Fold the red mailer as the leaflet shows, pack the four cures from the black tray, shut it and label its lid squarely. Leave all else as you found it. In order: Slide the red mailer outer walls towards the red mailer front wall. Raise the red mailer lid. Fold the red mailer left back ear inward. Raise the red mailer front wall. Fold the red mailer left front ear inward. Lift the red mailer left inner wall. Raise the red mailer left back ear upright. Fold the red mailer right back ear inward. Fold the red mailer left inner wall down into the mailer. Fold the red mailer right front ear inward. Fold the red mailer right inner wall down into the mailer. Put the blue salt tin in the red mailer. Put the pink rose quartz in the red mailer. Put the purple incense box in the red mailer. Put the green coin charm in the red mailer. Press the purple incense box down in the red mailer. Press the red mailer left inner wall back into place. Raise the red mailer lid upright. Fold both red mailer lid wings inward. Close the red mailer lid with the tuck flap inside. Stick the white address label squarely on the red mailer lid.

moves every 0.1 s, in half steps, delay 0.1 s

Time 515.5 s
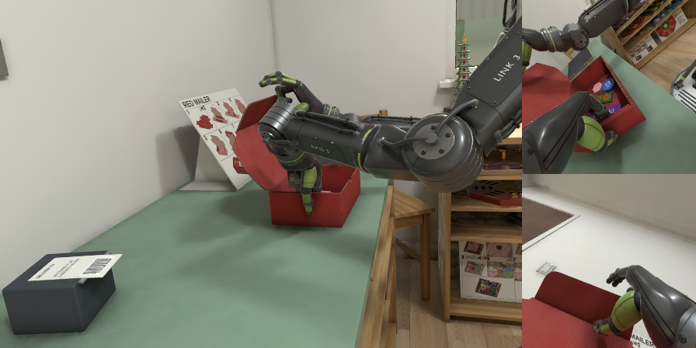C515 R506528523401507493492400503077t515501624i524592626m506593625r490540566l479539560e628557519 L521580474501600504463504407004t513469623i523450625m505450624r490457556l478458551e562541400

R500498500 Li497514493
Li494510495
Li496512494
R506498499t500494500i500506500m500506500 Lt500480493m500509495
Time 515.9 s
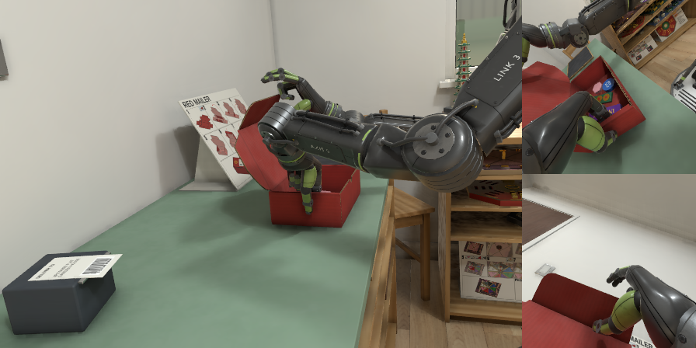C515 R506528523400507493493400503077t515501624i524592625m506593625r490540566l479539560e628557519 L521580474501600504463504407004t513469623i522450625m504450624r490457556l478458551e562541400

R531500495t500487499i500511500m500514501 Lt500493498i499504498m500503498
R560502490m500512500 Lt500501500i497499500m500499500
R576504490i500506499 Lt500503500i498497500m500497500
R577504496i500503499 L503502496t500504500i498495500m500495500
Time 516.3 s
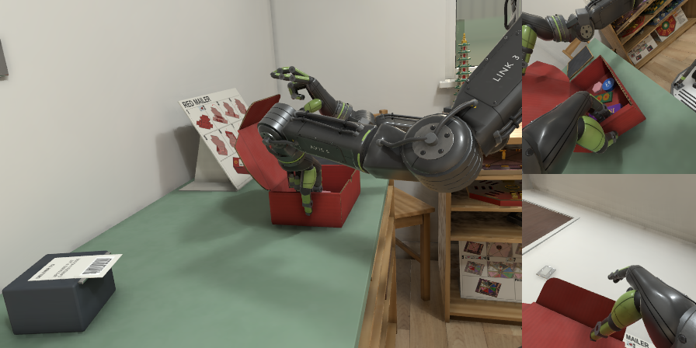C515 R516528522400507493492400503096t515489623i524603625m506606625r490540566l479539560e638561518 L521581474501600503463503407008t514471623i522448625m504448624r490457555l478458551e562541400

R577506505 L502472499t501515500i500475501m500480501r500502504l501502503
R575506511 L502446499502498499500t501525501i500467500m502470502l501503504
R574508518498498501500 L496434497504492495500t501531501i501463500m502468502r500502507l500501503
R573508523 L492440493508482489500t501526499i501470499m502468501r500500504l500500502
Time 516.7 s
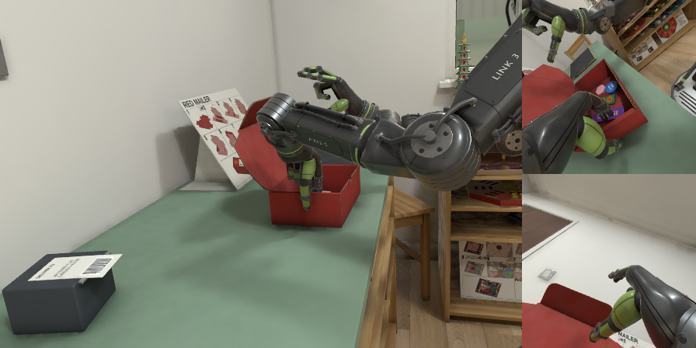C515 R532530524401507493492400503096t515488623i524606624m506606625r490540566l479539560e654563520 L521572474502600505466505406065t515497625i522414626m505418626r490459560l478460555e561539399

R570510527 L488452490512476485500t501516498i501482499m501475499r500500502l500500502
R567512533 L486466489516472483500t500507498i501493499r500500502
R566512536 L483470489518470482500i501497499l500500502
R559510537 L483472484518470482500r500500502
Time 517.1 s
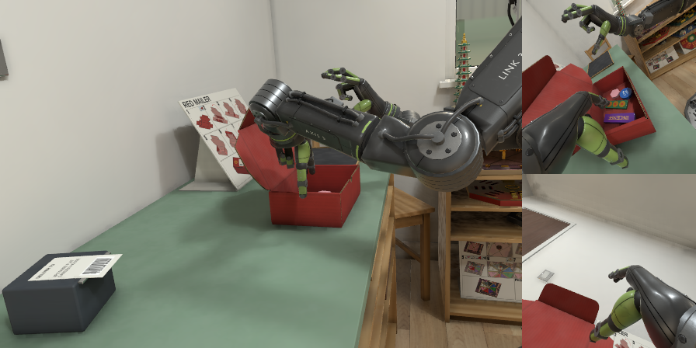C515 R547533530401507493492400503096t515488623i524606624m506606625r490540566l479539560e669561523 L518564472512598517486519403096t515512623i523395625m506394625r490459564l478460557e562540396

R537506524 L484476481516470483500r500500502l501500502
R513502507 L482478478517470485500
R502498499 L480480474517470485500
L481484472518470482500l500501501e522518486
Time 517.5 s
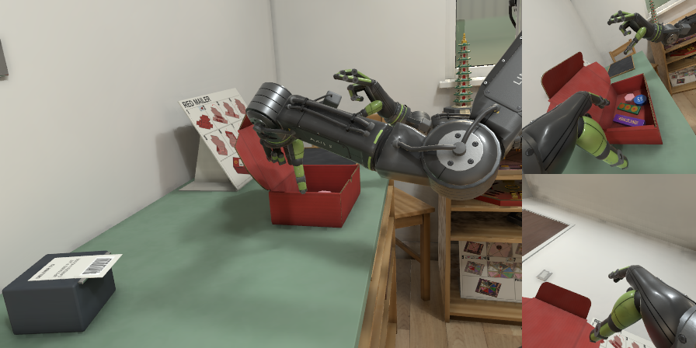C515 R551533534401507492493400503096t515488623i524606624m506606625r490540566l479539560e673560525 L514559468518593533511531406096t515512623i523396625m506394625r490459566l479460559e565542391

L481488472518472482500
L481490472516472483500
L476494472516470483500
L474500475516470483500
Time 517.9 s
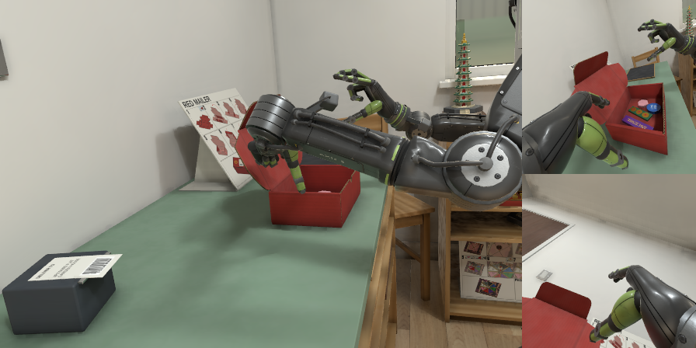C515 R551533534401507493493400503096t515488623i524606624m506606625r490540566l479539560e673560525 L509557462521585549535540415096t515512623i523396625m506394625r490459566l478461559e571546388

L470506482516470483500
L469508487516470483500
L470512490516470483500
L473512491517472485500
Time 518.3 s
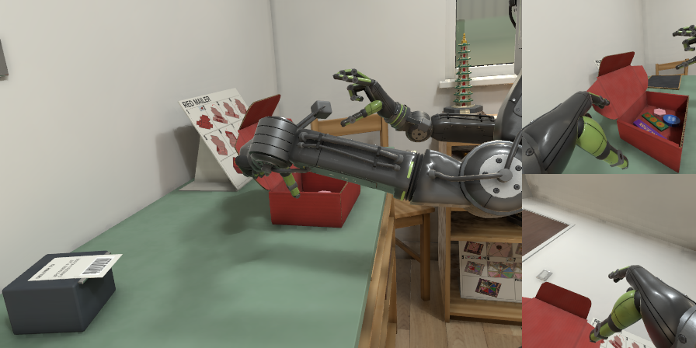C515 R551533533401507493493400503096t515488623i524606624m506606625r490540566l479539560e673560525 L502559459519574565560543433096t515512623i523396625m506394625r490459566l478461559e574549388

L476512492517470485500
L477512494516470483500
L480514497516470483500
L481516498516470483500
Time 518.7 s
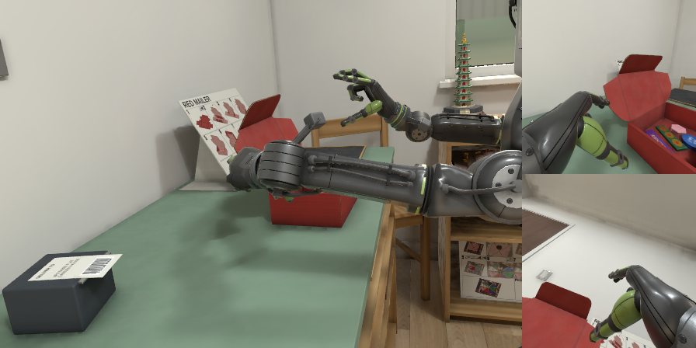C515 R551533533401507493493400503096t515488623i524606624m506606625r490540566l479539560e673560525 L496562458512563577579541454096t515512623i523396625m506394625r490459566l478461559e579552391

L486516498517470485500
L491516500517470485500
L495516503516470483500
L498514510514472484500
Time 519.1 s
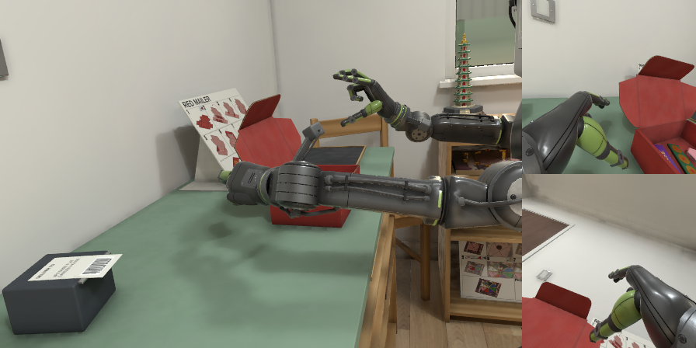C515 R551533533401507493493400503096t515488623i524606624m506606625r490540566l479539560e673560525 L493565459502552586591535477096t515512623i523396625m506394625r490459566l478461559e586557394

L512518541509484491500e526514520
L524522569504494498500e516508519
L520514553
L510504520
